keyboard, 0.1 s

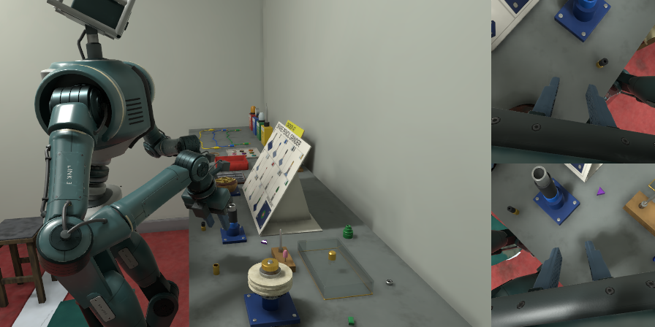R -82 419 898, 21 88 43, 90 0 -44, 36. L -138 467 1142, 28 86 -42, -83 0 -56, 41. Base. Camera 1320, -1 28 96, 100 3 0

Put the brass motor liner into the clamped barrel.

R> a4 f1 s20
